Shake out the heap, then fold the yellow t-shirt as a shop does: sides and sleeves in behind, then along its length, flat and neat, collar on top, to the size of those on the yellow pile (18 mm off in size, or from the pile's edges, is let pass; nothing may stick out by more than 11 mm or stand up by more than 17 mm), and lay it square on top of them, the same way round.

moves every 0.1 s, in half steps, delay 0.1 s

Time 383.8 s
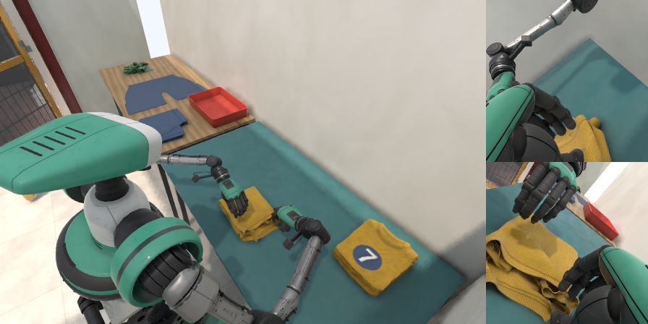C542 R532714397480593531450463578024t515527624i521566625m504567625r487567622l473569609e509686296 L489712408520593468450538578024t515473624i521434626m504433625r487433622l473431609e387682457

hold
Li500499500
Lt515495500i501487501m500495502r500499500
Lt538477492i502464498m499478505r499488502l498495500
Lt549458477i504439483m499444498r497458499l494482498
Lt535445462i504442474m500432484r496443490l490463490
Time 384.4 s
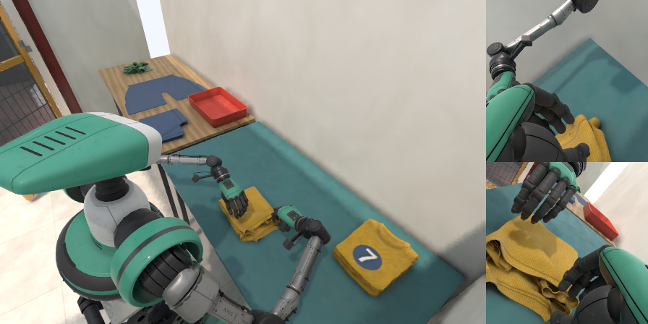C542 R532714397480593532451463578024t515527624i521566625m504567625r487567622l473569609e509686296 L489712408520593468450538578030t533467624i522418627m504425628r487430623l472430609e387682457

Lt502443456i503462475m501447478r496440474l490459482
Lt488462470m501473483l494471483
Lt489483487i501493493m500489491r499483485l498486490
Lt494495497m500493493r500495495l500493494
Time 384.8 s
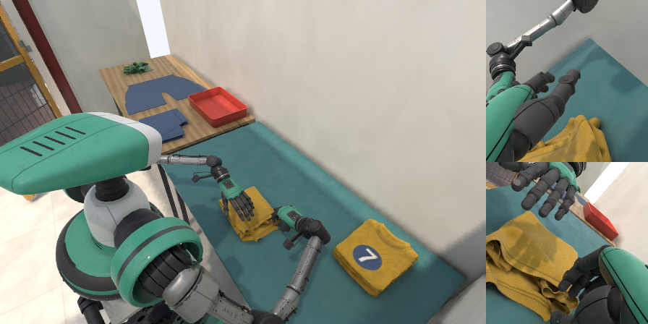C542 R532714397480593532451463578024t515527624i521566625m504567625r487567622l473569609e509686296 L489712408520593468450538578029t562401577i526359600m504355610r482360603l461386593e387682457

Ri500501500 Lt497498499i500499499m500494494r500498498l499495495
Rt515505500i501513501m500505502r500501500 Lt498499500l499496496
Rt538523492i502538498m500522505r499512502l498505500
Rt549542477i504559485m500556498r497542499l495515499 Ll500499499
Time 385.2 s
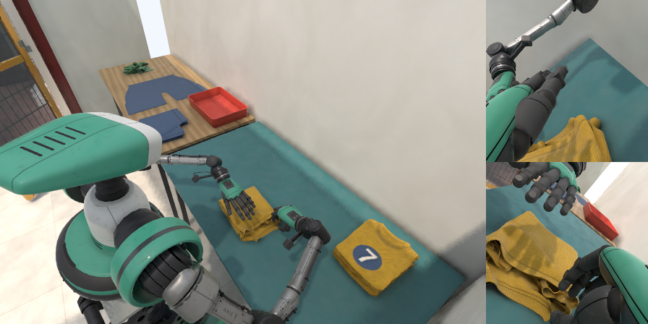C542 R532714397480593532451463578026t519528625i521570626m504568625r487567622l473569609e509686296 L489712408520593468450538578029t556396574i527357597m504347602r482355598l460378586e387682457

Rt535555462i504559473m500568484r496558490l490537490
Rt502557456i503537476m501553478r496561474l490544480 Lt501500500
Rt488538470i502516486m501527483l493535478
Rt488517487i501506493m500511491r499516486l497517486 Lt499500500
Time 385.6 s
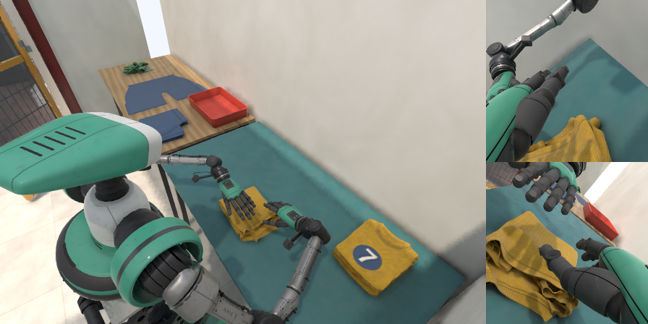C542 R532714397480593532451463578037t570585588i526638604m504638615r483628613l463605601e509686296 L489712408520593468450538578030t556396575i527357597m504347602r482355597l460377585e387682457

Rt494505497m500508493r500504495l499507493 Lt497499500
Rt498502499m500506494
R497508499t498501500 L500508500t499499500
R498516501 L499518498
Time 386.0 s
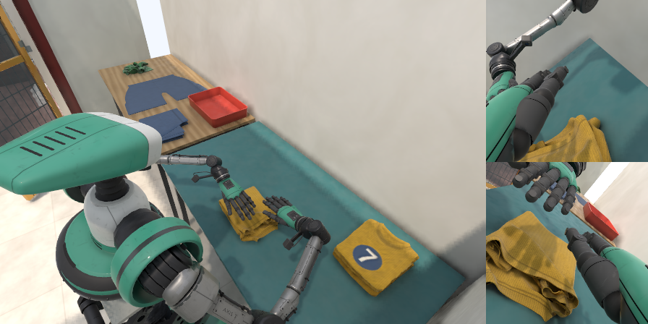C542 R532714397480593532451463578029t556604574i527643597m504653603r482645598l460623585e509686296 L489712408520593468450538578029t554396575i527357597m504347602r482355597l460377585e387682457

R498526501t500499500 L498528496
R498532501t501500500 L501536497e501504497
R496540502t501500500 L501546497t501500500
R497548504 L500552496501500502500t499500500
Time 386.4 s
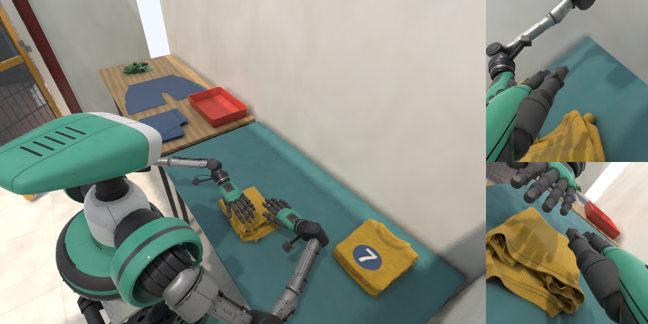C542 R531719397480593532451462578030t556604574i527643597m504653602r482645597l460623585e508687297 L489717407520593468450538578029t556396574i527357597m504347602r482355597l460377585e387684456

R497550504t499500500 L500556496
R496548502t501500500 L500554496
R498542501t499500500 L498548496
R498536501 L498540496
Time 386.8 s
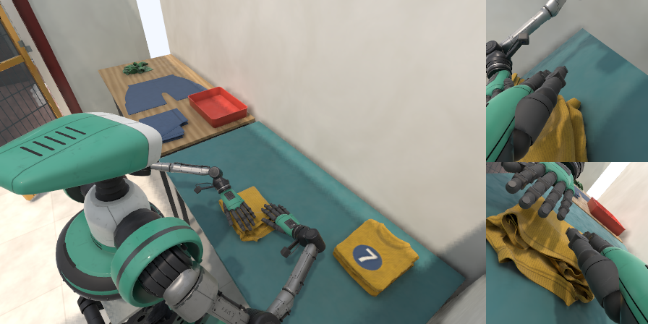C542 R531730398480593532451462578030t556604574i527643597m504653602r482645597l460623585e506691299 L489729406519593468450537578029t555396574i527357597m504347602r482355597l460377585e387688453

R498528501 L501530497502500499500
R498520501 L499522498
R498512501 L500512500
hold
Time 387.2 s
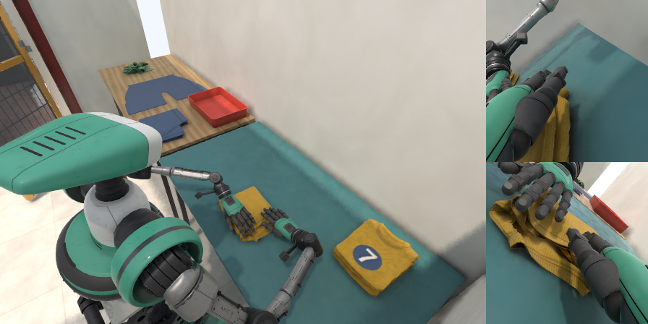C542 R530735398480593532451462578030t555604574i527643597m504653602r482645597l460623585e505692300 L489735406520593469450537578029t555396574i527357597m504347602r482355597l460377585e387689451

R500502500 L500502500
hold
hold
R500500500500498500500
R500504500 L500504500
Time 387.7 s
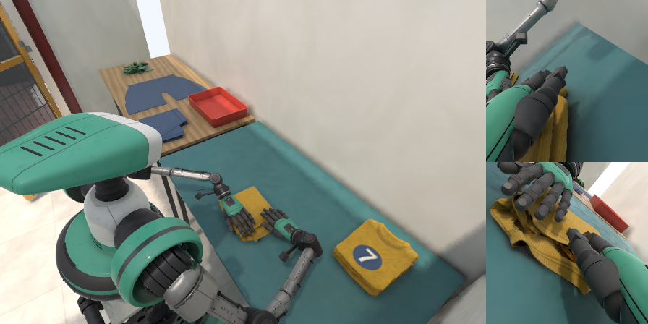C542 R530735398480593532450462578030t555604574i527644597m504653602r482645597l460623585e505692301 L489735406520593469450537578029t555396574i527357597m504347602r482355597l460377585e387690451

R500510500 L500510500
R500514500 L500514500
R500512500 L500516500
R500510500 L500516500
